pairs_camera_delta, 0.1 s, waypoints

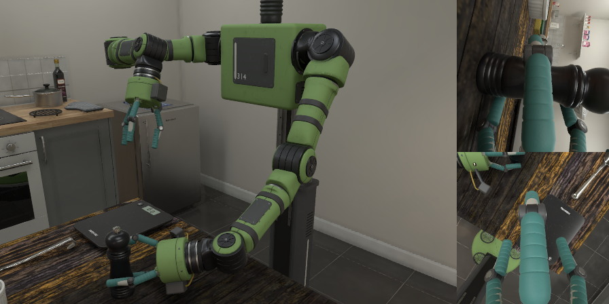R -214 -24 885, -12 98 -14, -91 -17 -39, 73. L -223 234 767, -98 16 8, -16 -64 -75, 81. Camera 509, 0 -95 -31

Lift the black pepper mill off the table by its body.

R: position x=+1 y=+0 z=+0 | L: position x=+1 y=-1 z=+0 rotation rx=+0.1 ry=-0.1 rz=-0.2 grip=-40
